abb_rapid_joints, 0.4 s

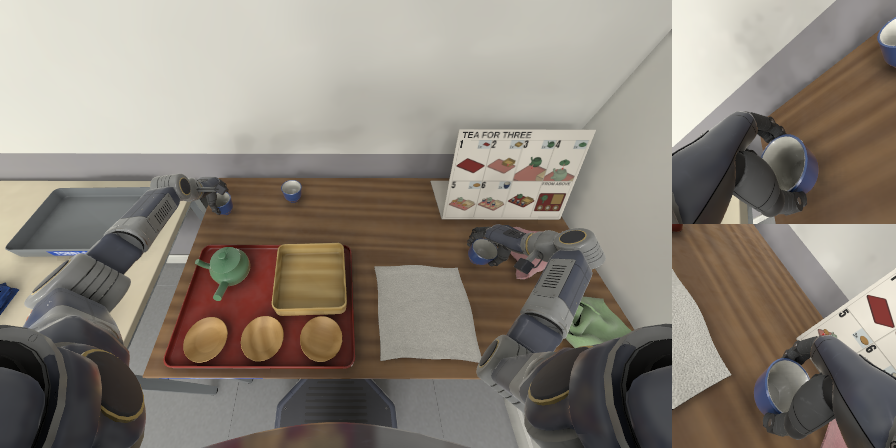R joints 54 27 -12 68 44 -82 -72, 473 -438 68, 5 3 -100, 88 47 5, 62, tips 14 11 125, 24 87 125, 6 89 125, -10 42 56, -22 42 51. L joints 44 59 -77 39 66 -34 -8, 671 394 69, 6 0 -100, -100 0 -6, 63, tips 15 -7 124, 24 -85 125, 6 -85 125, -11 -42 56, -22 -42 51. Torso joints 680. Base. Head 0 54. Camera 107 0 731, 58 0 -82, 0 -100 0
T_ROB_R: MoveAbsJ [53.6,27.4,-11.6,67.8,43.6,-81.7,-72.5], vmax, fine, tool0;
T_ROB_R: g_MoveTo 62.2;
T_ROB_R: Set_thumb [14.4,10.6,124.6];
T_ROB_R: Set_index [23.8,86.7,125.4];
T_ROB_R: Set_middle [6.3,88.8,125.1];
T_ROB_R: Set_ring [-10.4,42.2,55.9];
T_ROB_R: Set_little [-22.0,42.2,51.0];
T_ROB_L: MoveAbsJ [43.9,59.3,-76.7,38.6,65.8,-33.7,-8.3], vmax, fine, tool0;
T_ROB_L: g_MoveTo 63.0;
T_ROB_L: Set_thumb [15.5,-7.3,124.3];
T_ROB_L: Set_index [24.1,-85.3,125.5];
T_ROB_L: Set_middle [6.2,-85.3,125.3];
T_ROB_L: Set_ring [-10.5,-42.4,56.0];
T_ROB_L: Set_little [-22.0,-42.0,51.3];
Set_torso [680.0];
Set_base [0.0,0.0,0.0];
Set_head [-0.1,54.5];

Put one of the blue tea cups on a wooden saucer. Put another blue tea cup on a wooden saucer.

T_ROB_R: MoveAbsJ [53.8,27.0,-11.6,69.4,43.4,-82.6,-71.8], vmax, fine, tool0;
T_ROB_R: g_MoveTo 47.3;
T_ROB_R: Set_thumb [15.1,25.7,123.5];
T_ROB_R: Set_index [23.3,79.0,125.4];
T_ROB_R: Set_middle [6.3,82.1,124.6];
T_ROB_R: Set_ring [-10.5,42.4,55.6];
T_ROB_R: Set_little [-21.4,41.4,50.7];
T_ROB_L: MoveAbsJ [45.1,61.6,-82.8,40.0,69.6,-32.5,-5.8], vmax, fine, tool0;
T_ROB_L: g_MoveTo 48.5;
T_ROB_L: Set_thumb [16.6,-23.5,123.3];
T_ROB_L: Set_index [23.6,-77.2,125.2];
T_ROB_L: Set_middle [6.1,-77.8,124.4];
T_ROB_L: Set_ring [-10.3,-42.3,56.0];
T_ROB_L: Set_little [-21.2,-41.1,52.1];
Set_torso [680.8];
Set_base [-0.1,0.1,0.0];
